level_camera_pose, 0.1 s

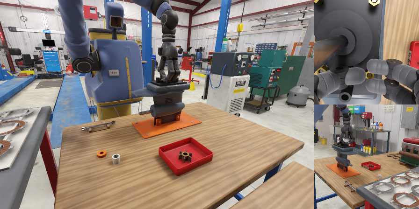R 50 129 710, -1 100 0, 47 0 -88, 0, tips 0 -13 158, 15 9 160, -15 10 160. Camera 384, 1 33 94, 100 -2 0
R512532428499600500547500412000t500500500i500500500m500500500

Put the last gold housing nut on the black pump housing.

R512532428499600500547500412004t500497500i500503500m500503500
